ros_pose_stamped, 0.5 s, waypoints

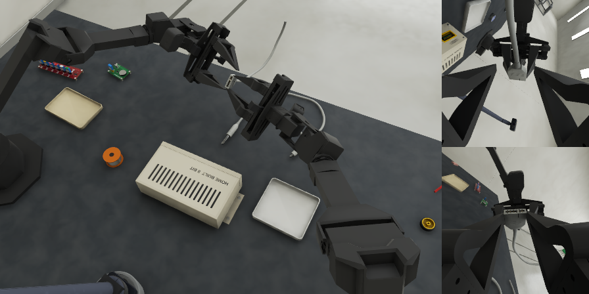R 473 29 191, 20 98 4, 66 -16 74, 30. L 494 65 177, -38 -92 3, 62 -23 75, 52. Camera 10 -306 832, 41 35 -84, 57 -82 -6
right_pose: {position: {x: 0.4729, y: 0.0288, z: 0.1910}, orientation: {x: -0.316, y: -0.617, z: -0.695, w: 0.193}}
right_gripper: {position: 0.0295}
left_pose: {position: {x: 0.4940, y: 0.0647, z: 0.1766}, orientation: {x: 0.687, y: 0.114, z: -0.379, w: 0.609}}
left_gripper: {position: 0.0520}

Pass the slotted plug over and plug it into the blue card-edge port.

right_pose: {position: {x: 0.4726, y: 0.0285, z: 0.1918}, orientation: {x: -0.314, y: -0.619, z: -0.693, w: 0.194}}
right_gripper: {position: 0.0250}
left_pose: {position: {x: 0.4942, y: 0.0645, z: 0.1791}, orientation: {x: 0.686, y: 0.112, z: -0.380, w: 0.610}}
